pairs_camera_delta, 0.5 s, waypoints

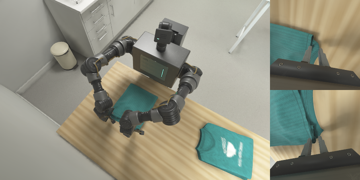R -183 187 1140, 14 27 95, -52 84 -16, 23. L -16 281 1091, 14 26 95, -52 84 -15, 23. Base. Camera 1937, -1 -46 -89

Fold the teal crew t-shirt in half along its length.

R: position x=+10 y=-45 z=-46 rotation rx=-11.3 ry=-6.3 rz=+3.4 grip=+12 | L: position x=+11 y=-45 z=-47 rotation rx=-11.4 ry=-6.6 rz=+3.6 grip=+12 | base forward=+0 left=+0 turn_left=+0.0
